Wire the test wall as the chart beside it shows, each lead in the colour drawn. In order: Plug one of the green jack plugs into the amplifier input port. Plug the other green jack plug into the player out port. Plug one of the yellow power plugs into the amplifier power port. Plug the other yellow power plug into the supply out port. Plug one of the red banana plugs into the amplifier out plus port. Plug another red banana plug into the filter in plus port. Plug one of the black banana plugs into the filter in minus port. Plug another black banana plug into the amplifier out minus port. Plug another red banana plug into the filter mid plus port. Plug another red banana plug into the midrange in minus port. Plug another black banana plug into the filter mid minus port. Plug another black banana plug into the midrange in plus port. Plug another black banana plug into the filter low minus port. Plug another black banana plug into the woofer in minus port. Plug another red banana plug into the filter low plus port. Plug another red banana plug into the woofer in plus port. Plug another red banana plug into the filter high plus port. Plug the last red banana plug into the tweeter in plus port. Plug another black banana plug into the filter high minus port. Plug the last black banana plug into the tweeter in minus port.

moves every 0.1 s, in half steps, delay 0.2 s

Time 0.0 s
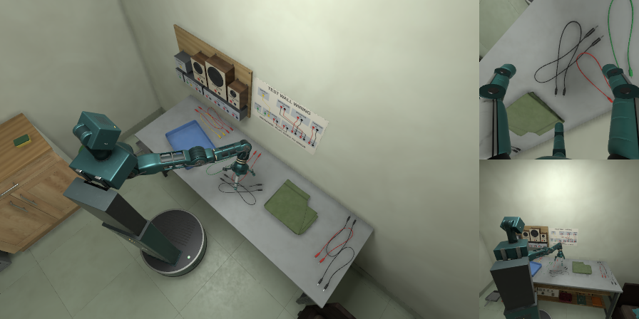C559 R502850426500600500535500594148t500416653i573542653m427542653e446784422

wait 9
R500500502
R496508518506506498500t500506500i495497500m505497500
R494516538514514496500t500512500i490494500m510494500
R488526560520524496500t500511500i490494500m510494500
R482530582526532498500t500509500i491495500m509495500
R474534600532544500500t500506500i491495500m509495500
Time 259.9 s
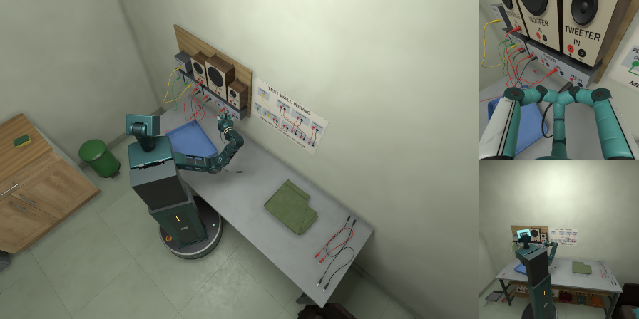C559 R479808506497544590584549478000t500491638i505503634m491505639e459846444

R438586550488500492500t500520483i481489481m525486474
R452574552492500494500m525485473
R476558556494498496500t500518484i483490483m523486476
R504532550t500520482i481489480m525485473
R524512538t500521482i480488479m526485472
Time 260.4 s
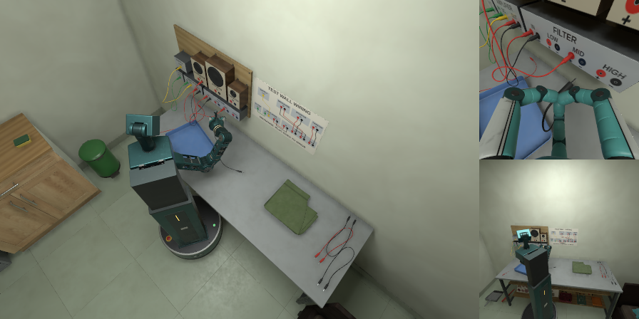C559 R465830522502554584587540472000t500491638i505503635m491505639e444860454

R520500520
R508498506t500518485i483490484m523487477
Rt500516487i486492487m521488481
hold
hold
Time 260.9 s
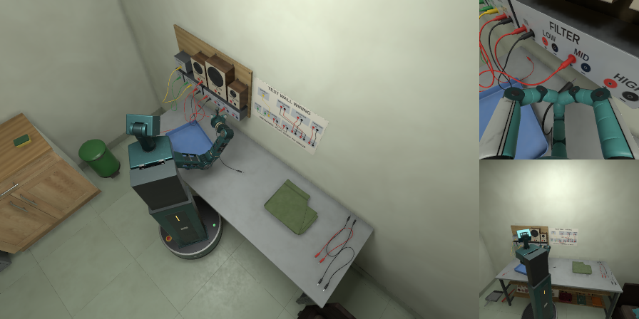C559 R467835530501556583588539472000t500491638i505503635m491505639e443859458

hold
R506500508500502500500
R514498516
R516498520498502502500
R516498518
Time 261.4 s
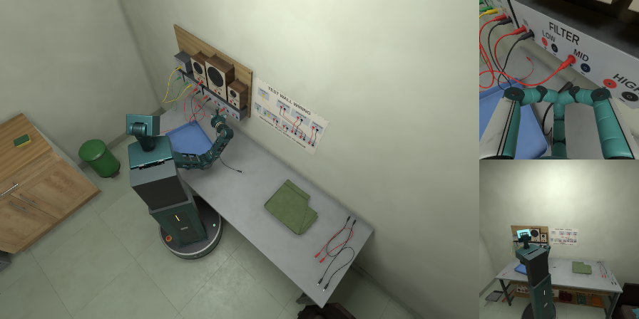C559 R468835531502556583588539472000t500490638i505503635m492505639e443859458

R514500516500502500500
R512498514
R510498512
R510500510
R508500508
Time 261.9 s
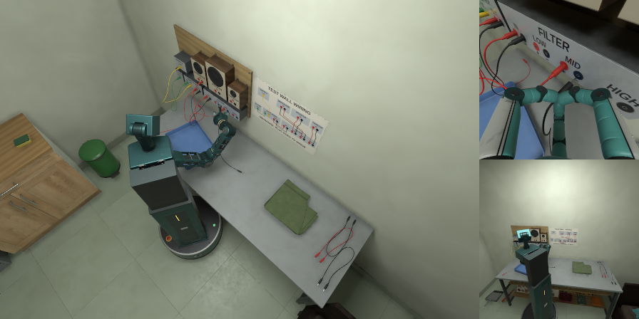C559 R472835536503556583587539470000t500490638i505503635m492505639e444856461

R508500506
R504500504
Rt500517486i485491485m522488479
Rt500519484i483490483m523486476
Rt500520482i481489480m525485473
